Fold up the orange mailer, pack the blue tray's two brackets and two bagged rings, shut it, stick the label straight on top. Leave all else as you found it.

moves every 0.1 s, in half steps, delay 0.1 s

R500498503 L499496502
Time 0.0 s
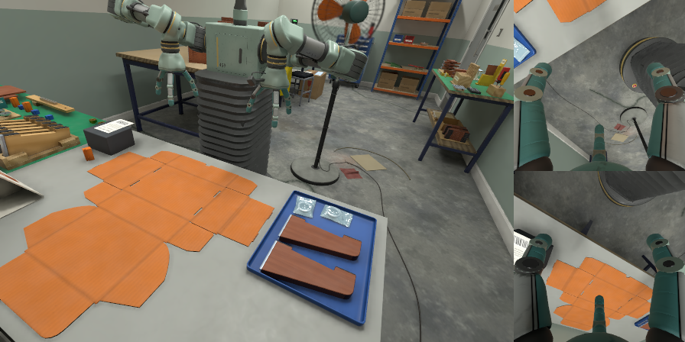C533 R434574479500600501591500458142t500418647i571541647m429541647e381508525 L522574446500600500409500542142t500582647i571459647m429459647e586534469

Lt500502499i502499499m498499499
Lt500510495i509495495m491495495
R498498503 L499498504t500519488i517490489m483490489
Lt500522484i521488485m479488485
Lt500518486i516491487m484491487
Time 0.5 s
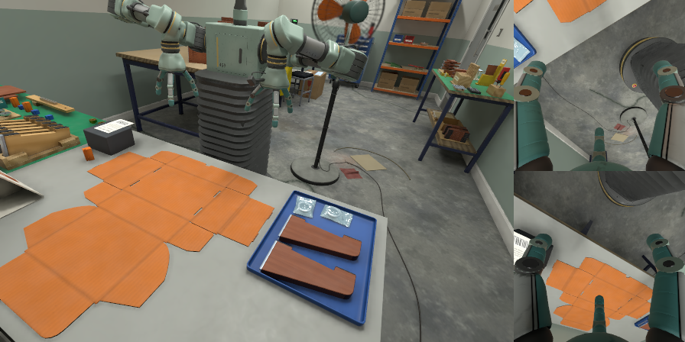C533 R434574479500600501591501458142t500418647i571541647m429541647e381508525 L522574446500600500409500542142t500592641i579454642m421454642e586534469

Lt500509491
hold
Lt500500499
hold
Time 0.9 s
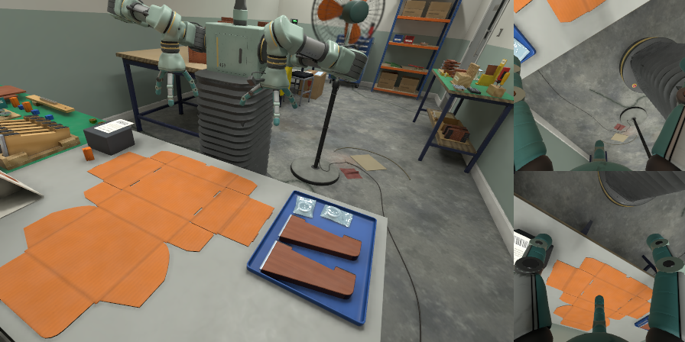C533 R434574479500600501591501458142t500418647i571541647m429541647e381508525 L523574447500600500409500542142t500608627i595445629m405445629e586534469

Rt500498499i502501499m498501499
Rt500490495i509505495m491505495
Rt500481488i517510489m483510489
Rt500477483i521512484m479512484
Rt500482485i517510486m483510486
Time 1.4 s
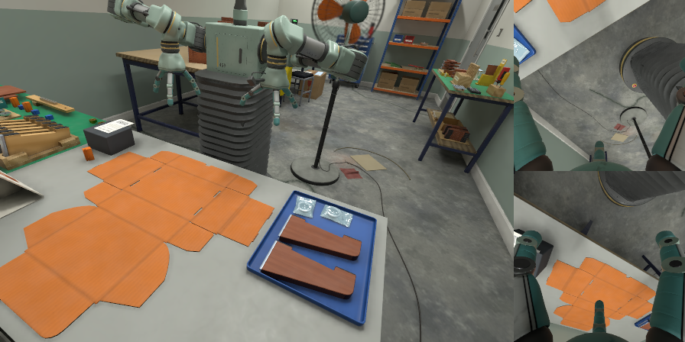C533 R434574479500600501591500458142t500404638i583548640m417548640e381508525 L523574447500600500409500542142t500609627i595445629m405445629e586534469

Rt500491491
Rt500498497
hold
hold
B502503500
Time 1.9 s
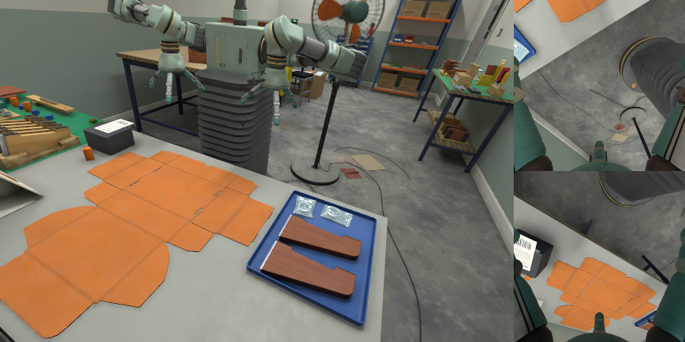C533 R434574479500600501591501458142t500392627i596555629m404555629e381508525 L523574447500600500409500542142t500609627i595445629m405445629e586534469

B506512499
B512524497
B519535496
B524544496
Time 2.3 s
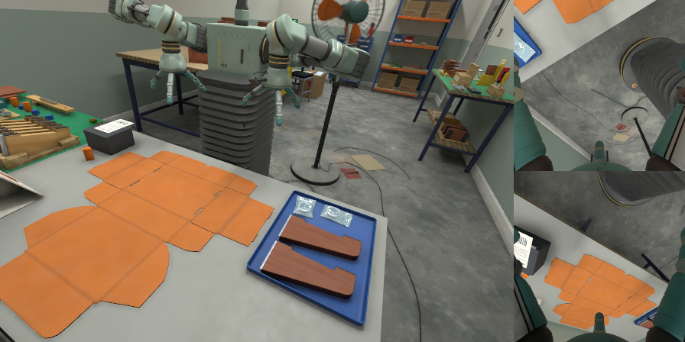C533 R437574475500600500590500457142t500392627i596555628m404555628e384508521 L525573442500600500410501543142t500609627i595445629m405445629e589534465

B528552496
B530556495
B532558494
B531556494
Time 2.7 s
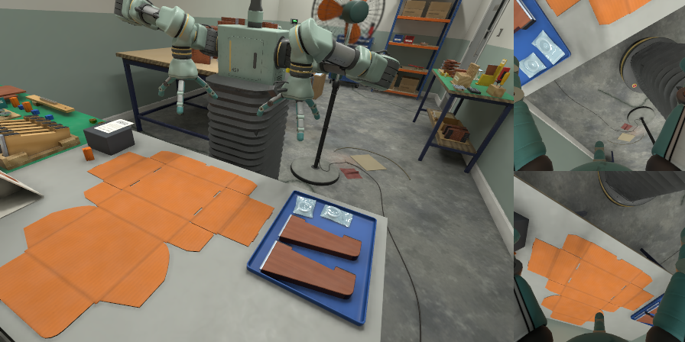C533 R451575454500600501590501456142t500392627i596555628m404555628e397508504 L539574420500600500410500544142t500609627i595445629m405445629e601534444

B528553495
B525546496
B520538496
B515527497
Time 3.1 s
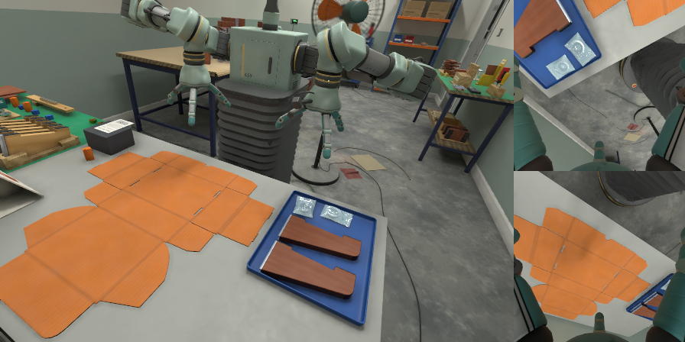C533 R464574436500600501589501455142t500392627i596555628m404555628e410508485 L551574400500600500411500545142t500609627i595445629m405445629e614534423

B508516498
R497496508
hold
hold
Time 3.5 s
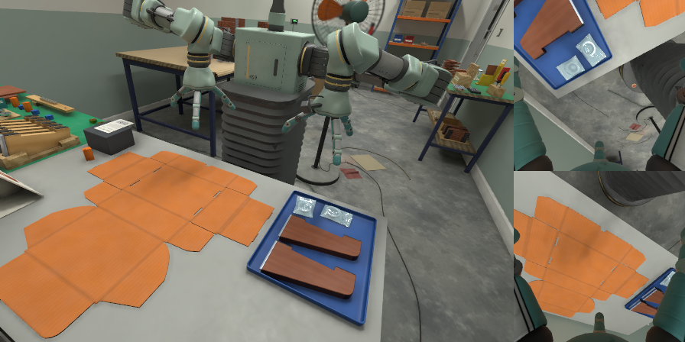C533 R467574431500600501589501454142t500392627i596555628m404555628e415508479 L554574395500600500411500546142t500609627i595445629m405445629e618534414

hold
hold
hold
hold
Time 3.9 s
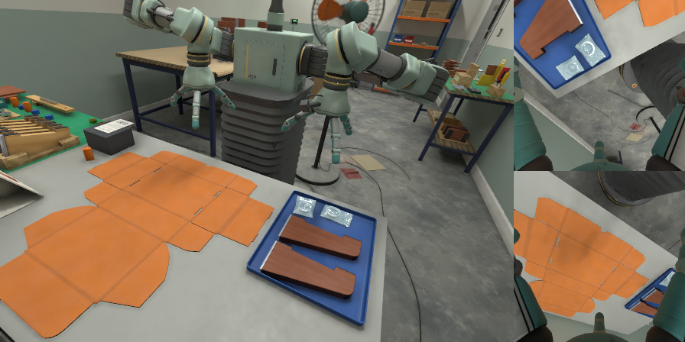C533 R467574431500600501589501454142t500392627i596555628m404555628e415508478 L554574395500600500411500546142t500609627i595445629m405445629e619534415

hold
hold
hold
hold
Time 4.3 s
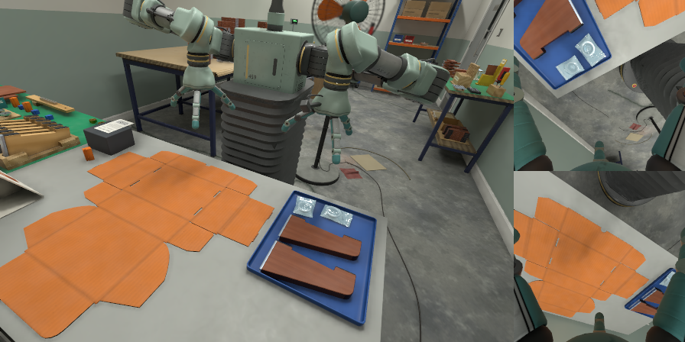C533 R467574431500600501589500454142t500392627i596555628m404555628e415508478 L554574395500600500411500546142t500609627i595445629m405445629e619534415

hold
R496502499500496500500t500500501i499499501m501499501 L489502512500502500500
R490506493500490500500t500503503i496498503m504498503 L474510526500504500500
R483516483500478500500t500506504i494497505m506497505 L451522548501510498500
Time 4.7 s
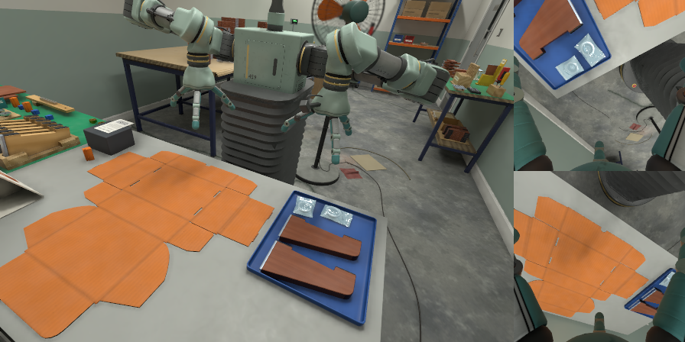C533 R467575431500600501589501455142t500392628i595555629m405555629e415508478 L553575396500600500411500546142t500609627i595445629m405445629e618534415

R476524475500468500500t500502501i498499501m502499501 L431532566503514500500t500499501
R470530469500460500500t500503503i496498502m504498502 L417538578503516500500i499500501m501500501
R468532465498458499500t500505504i494496505m506496505 L411542584503516500500i499500500m501500500
R468532462497456500500t500502502i498499501m502499501 L408544587503518500500t500497502i496502503m504502503
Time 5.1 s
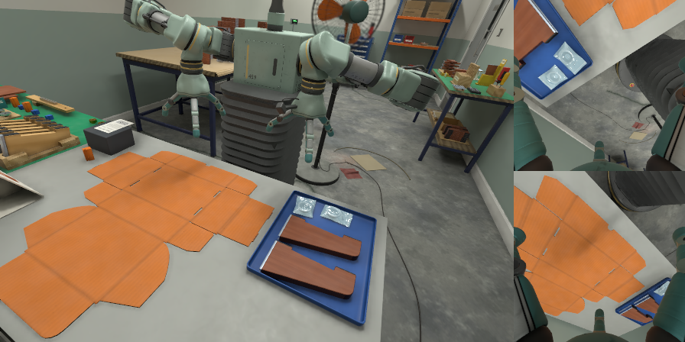C533 R462579426500600501597500474142t500397632i590552633m410552633e415510477 L541581407501600501415500553142t500608628i595445629m405445629e610538410

R467532464499456502500t500504503i497498502m503498502 L408544587503518500500t500499501i499501501m501501501
R467532464499456502500t500503503 L408544587503518500500t500496503i497502503m503502503e387550473
R467534464500456500500t500504503i494496505m506496505 L408544587503518500500t500499501i500501500m500501500e383550478
R470534463498456499500t500504503i495497504m505497504 L408544587504518501500t500500499i500500499m500500499e379552487
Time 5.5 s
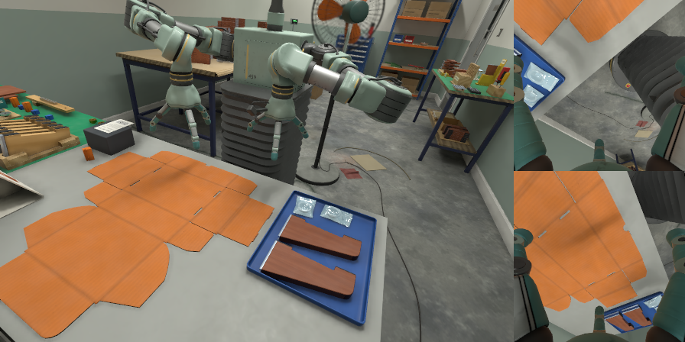C533 R457586419500600501600500501142t500402636i586550636m414550636e416514475 L525589422502600503422500562142t500605630i592447632m408447632e592545404

R468532462498456499500t500504503i495497504m505497504 L408544587504518501500t500501499i502499498m498499498e375548496
R470532463499456502500t500503503i495497504m505497504 L410542585503516500500i500499500m500499500e377548503
R468532465499456502500t500507505 L410544585503516500500t500500501i499501501m501500501e375546514
R470534463499456502500t500505503i496498503m504498503 L410544585503518500500i499501501m501501501e376544522
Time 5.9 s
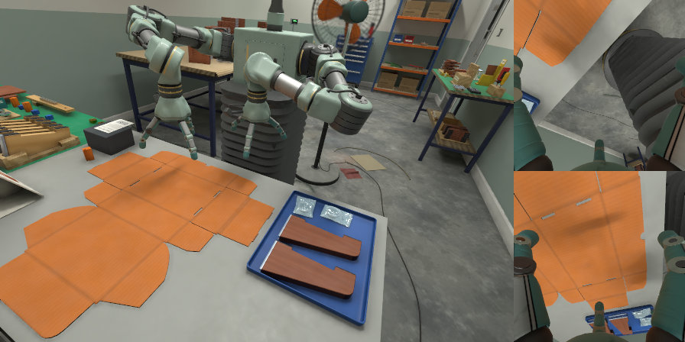C533 R451592411500600501596500528142t500406639i580546641m420546641e418518473 L508597437503600505429499570142t500606629i593446631m407446631e570553403

R468532462498456499500t500508505i495497503m505497503 L410544585503518502500i500500499m499500499
R468532462500456500500t500503502i495497503m505497503 L408544584503518502500t500499501i499500500m501501500
R470532463499456502500t500506504i496498503m504498503 L410544585503518500500t500498501i499500500m500500499
R470532463499456502500t500506502i497498502m503498502 L411542584503518500500t500499501m501501501
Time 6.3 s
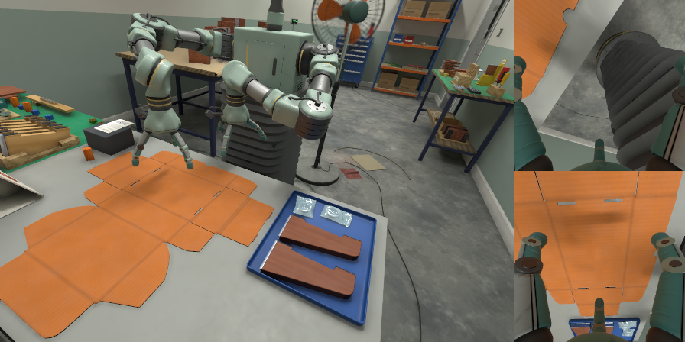C533 R445598404500600501585499553142t500413644i574543644m426543644e421523469 L492606452503600506437497578142t500605631i590448632m409448632e548561408

R470532463497456500500t500507502i494496502m506496502 L419540579502516501500i501500500e403516546
R468532465500456500500t500507500i495497501m505497501 L436530562502512501500
R470532463500456500500t500504500i494497501m506497501 L457520543502508501500
R471532465499456502500t500504500i495498500m505498500 L478508521
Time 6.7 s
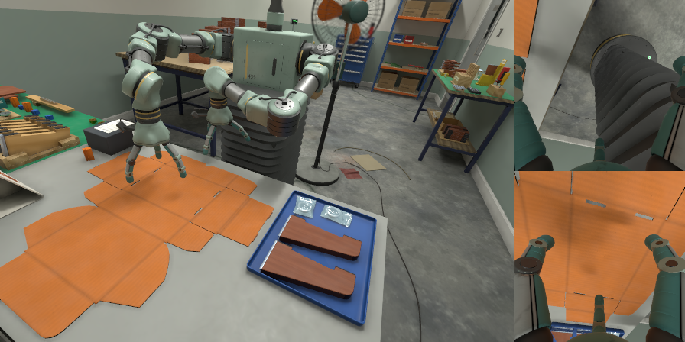C533 R439605397500600501567500574140t500423646i568539647m432539647e425529466 L478613465505600507445497583142t500604631i591448632m409448632e529564416

R476528465497460500500t500503500i496498500m504498500 L493504510
R481522474499468502500t500503500i497498500m503498500
R487514483499478502500t500503500
Rt500505502i491495502m509495502
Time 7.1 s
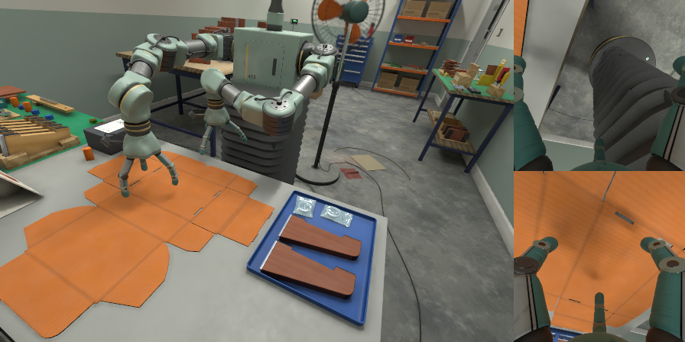C533 R435610391500600500549500587130t500427647i563536647m437536647e432535461 L476614467504600508446496584142t500604631i591448632m409448632e526565418

Rt500501500i499500500m501500500
Rt500505501i492495501m508495501
R502498504500500500500t500498499i504502499m496502499
Rt500498499i504502499m496502499
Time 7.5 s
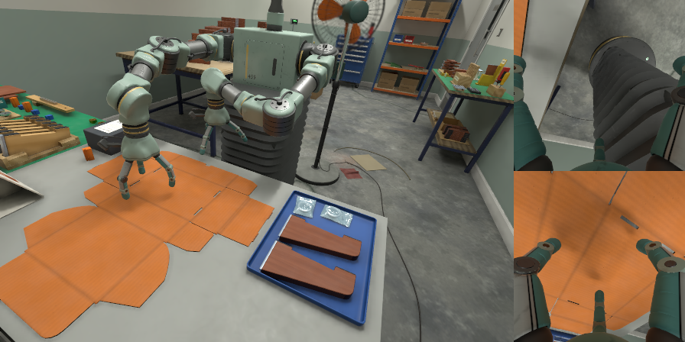C533 R434611390500600500546500589118t500431648i557533648m443533648e434537460 L476614467504600508446496584142t500604631i591448632m409448632e526565418

hold
hold
hold
R503494507 L502496501
L502494501
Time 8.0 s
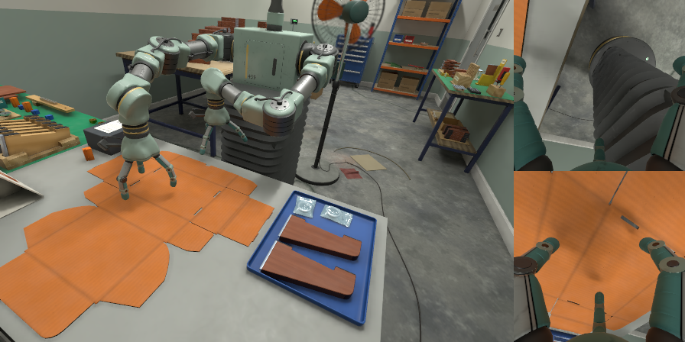C533 R434611391500600500546500589127t500428646i562536647m438536647e434537460 L476614467504600508446496584142t500604631i591448632m409448632e526565418

R503494507
hold
hold
hold
R502518504
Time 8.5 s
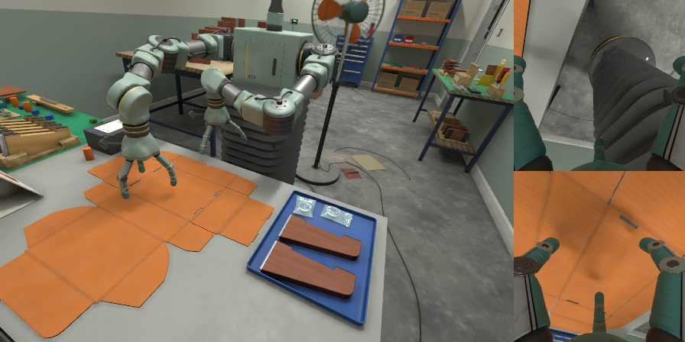C533 R434610391500600500546500589127t500428646i562536647m438536647e433536461 L476613467504600508446496584142t500604631i591448632m409448632e526564418

R502550504
R502560504
R502544504
R500522503
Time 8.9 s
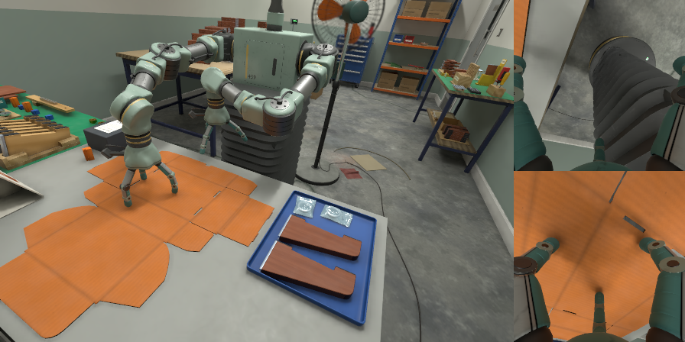C533 R434618391500600500546500589127t500428646i562536647m438536647e435541460 L476613467504600508446496584142t500604631i591448632m409448632e526564418

R501520506
R501526506
R502532504
R502536504
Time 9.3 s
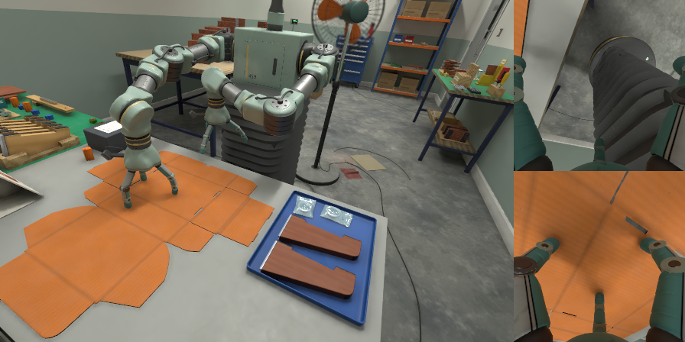C533 R434618391500600500546500589128t500428646i562536646m438537646e437543459 L476613467504600507446496584142t500604631i591448632m409448632e526564418

R504540505i500499501m500499501
R503540507m500498501
hold
hold
Rt500500501i500498502 L500514497499500502500
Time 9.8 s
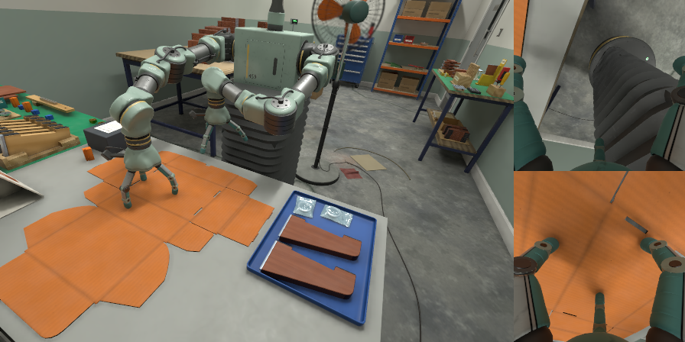C533 R434618391500600500546500589128t500428646i563536646m438537646e438544459 L476613467504600507446496584142t500604631i591448632m409448632e526565418

R503544507m500497502 L500530497496500502500
Ri499498502 L500536497
L498532499
L497524498
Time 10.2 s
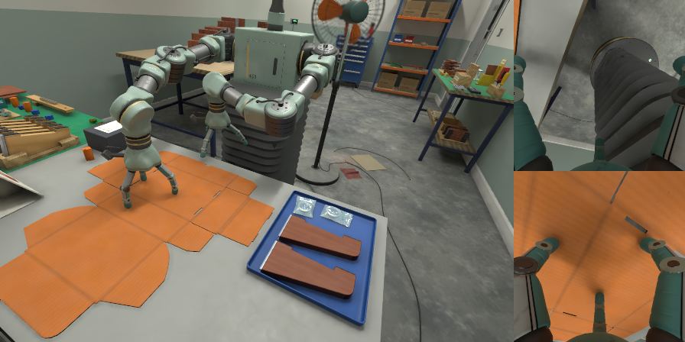C533 R434618391500600500546500589128t500428647i562536647m438536647e438544459 L476618467503600506446497584142t500604631i591448632m409448632e527567418

L497520498
L496510492e502496497
Rm500497501 L494504488e502488494
L491500481i499500500e503486492
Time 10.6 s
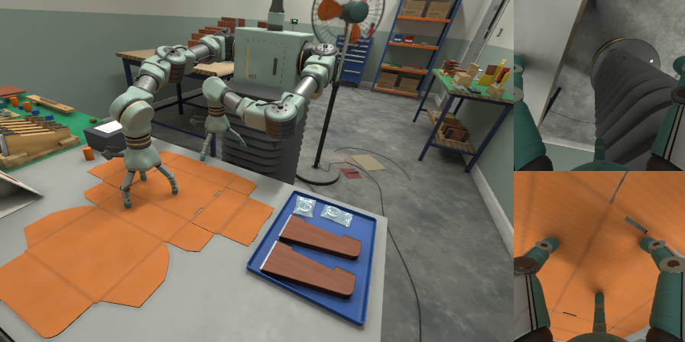C533 R434618391500600500546500589128t500428647i562536647m438536647e438544459 L476621466503600506446497584142t500604631i591448632m409448632e527568419

L489500477e502488494
Rt500501500 L490500480495500504500e501490496
R502546504 L490500483488500506500i503498497
L492500487485500507500i506496495
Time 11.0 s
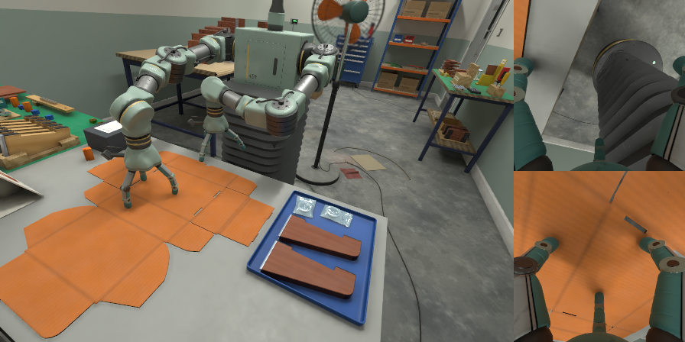C533 R434618391500600501546499589128t500427647i562535647m438536647e438544458 L474621463502600503446498584142t500604631i584452637m409448632e527566417

L492496487485500507500i509494493e493478495
Rt500502500i499499501 L494490488487500508500i513492491e492468494
L494482488488500506500i515491489e490462493
L494474488491500506500i518489486
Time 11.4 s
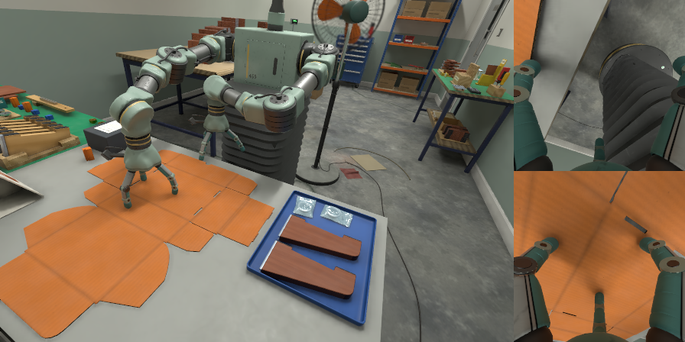C533 R434618391500600501546499589128t500427646i562536647m438536647e439544458 L474620462498600495446503584142t500604631i580454640m409448632e526562417

Rt500502501 L490468486492498504500i520488483
L490462480492498504500i522487481
Rt500503501 L484460474i523486479
L487462473i503498497
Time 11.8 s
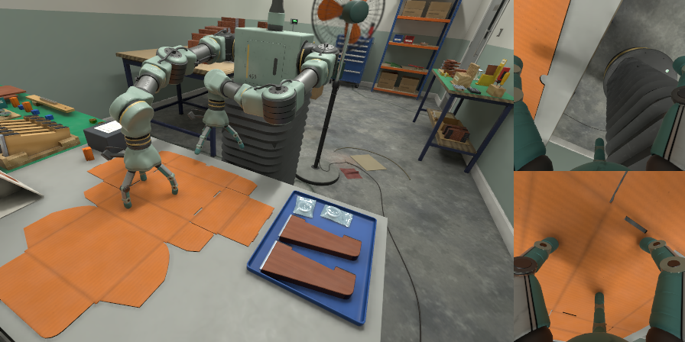C533 R434618391500600501546499589128t500428646i562536646m438536646e439544458 L472615460495599490446506584142t500604631i596444628m409448632e524556416

L486464468504500498500i492505507
Rt500502501m500496501 L497474453512500494500i493504506
L510484438521500491500i495503503
L521490429527500487500
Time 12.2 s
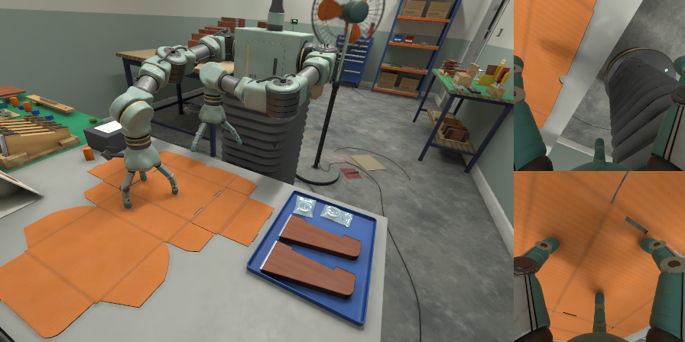C533 R434618391500600500546500589128t500428646i562537646m438537646e438544458 L471609453497600493446504584142t500604631i592446631m409448632e526551414

L526490425528500485500
L525486427528500485500
Rm500495502 L522482427527500487500
Ri499497502 L518484430525500489500
